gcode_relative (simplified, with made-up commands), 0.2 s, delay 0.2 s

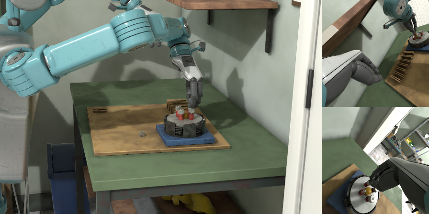R 579 -319 121, 0 -1 -100, -15 -99 1, 0, tips 15 41 123, 23 55 124, 6 56 124. L 623 25 235, 13 -12 -98, -73 66 -17, 1, tips 16 -35 124, 16 -59 125, 7 -43 74. Base. Camera -154 -1614 561, 42 86 -29, 90 -44 1

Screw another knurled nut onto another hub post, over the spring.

T1 G91 G1 X-0.5 Y-0.6 Z-0.5 A-0.2 B0.1 C23.5 S3.7
T1 M100 (thumb) -0.7 -7.8 2.7
T1 M100 (index) 1.0 1.8 1.1
T1 M100 (middle) 0.0 3.2 2.2
T2 G91 G1 X0.0 Y0.0 Z0.0 A0.0 B0.0 C0.0 S1.4
